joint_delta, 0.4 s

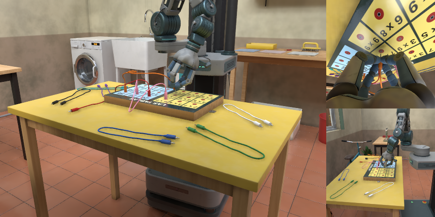R joints 35 -100 23 134 27 33 59, 413 59 78, 27 -34 -90, 95 -6 31, 10, tips 0 -12 154, 12 0 154, 0 16 155, -18 0 156. Torso joints 573. Base. Camera 1471 548 349, -85 -44 -31, -46 89 -1

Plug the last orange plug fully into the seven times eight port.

R499501506498499496502491t499501500i501503500m495484490r519504490 B500500500
